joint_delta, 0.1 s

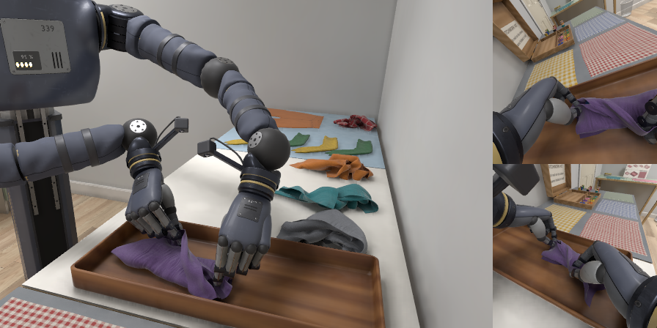R joints 45 0 -74 86 -8 -97 132, 558 82 47, 46 32 -83, 62 -79 3, 0, tips 12 44 125, 16 54 126, 6 45 63, -10 43 56, -22 42 51. L joints 71 20 -86 45 116 -45 -37, 681 78 37, -13 -21 -97, -67 74 -7, 0, tips 16 -41 123, 16 -55 124, 7 -45 62, -10 -43 56, -22 -42 51. Torso joints 658. Base. Camera 1056 -220 401, -69 64 -34, 67 74 4

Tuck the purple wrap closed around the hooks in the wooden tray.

Rt504522492i504479491m500500500r499499500l501500500 L496485506473504495485500t501488495i502512495m500500500r500500500l501501500 B500500500
